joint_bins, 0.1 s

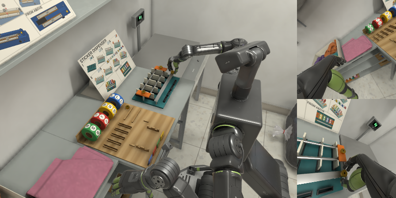R joints 97 96 -103 118 52 -70 69, 391 -499 853, -1 -1 -100, 78 -63 -1, 29, tips 15 25 124, 24 69 126, 7 69 125, -10 40 65, -22 39 57. L joints 139 107 -98 125 -91 95 -161, 309 439 1020, -1 0 -100, -100 0 1, 96, tips 15 12 123, 21 -106 124, 4 -106 125, -13 -107 122, -28 -104 102. Torso joints 325. Base. Camera 147 783 1792, 23 -70 -68, -95 -31 0

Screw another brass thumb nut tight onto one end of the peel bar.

125 133 132 120 153 148 78 80 128 128 128 128 128 128 128 128 128 128 128 128 128 128 128 128 128 128 128 128 128 128 255 128 128 128 128 128 128 128 128 128 128 128 128 128 128 128 128 128 128 128
